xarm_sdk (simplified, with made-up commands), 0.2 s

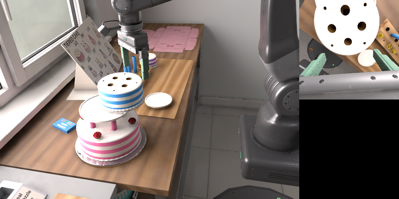R 528 5 248, 0 0 -100, 73 -68 -1, 110. Base. Camera 282 734 612, 23 -81 -53, -97 -24 -6
arm.set_servo_cartesian([528.4, 5.1, 247.6, -179.7, 0.0, 46.9])
arm.set_gripper_position(850)
base.move(0.0, 0.0, 0.0)

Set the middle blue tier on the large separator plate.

arm.set_servo_cartesian([526.2, 5.3, 227.0, -180.0, -0.3, 46.4])
